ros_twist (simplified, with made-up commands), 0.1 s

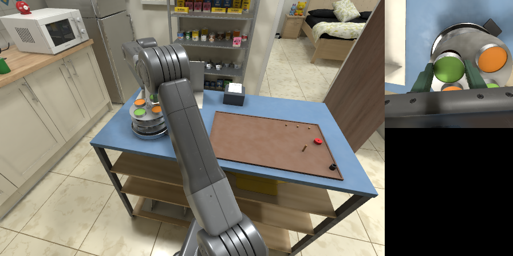R 547 477 155, 0 0 -100, -83 -56 0, 52. Base. Camera -90 34 616, 70 28 -66, 37 -93 0

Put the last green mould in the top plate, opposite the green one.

twist: {linear: {x: -0.006, y: -0.004, z: -0.048}, angular: {x: 0.00, y: 0.00, z: 0.00}}
gripper: {position: 0.042}
cmd_vel: {linear: {x: 0.000, y: 0.000}, angular: {z: 0.00}}
